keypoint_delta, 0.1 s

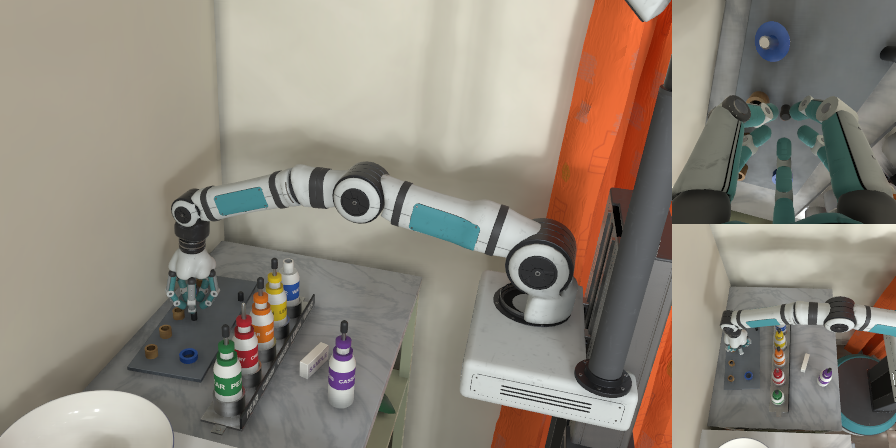R -306 933 1361, -6 100 2, 69 6 -72, 32, tips 0 -24 146, 23 -8 146, 14 19 146, -14 20 146, -22 -7 146. Base. Camera 995, 2 46 89, 100 -4 0

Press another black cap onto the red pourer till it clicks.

R501522500504501494494500504t500504500i496501500m497497500r502497500l504502500 B500500500
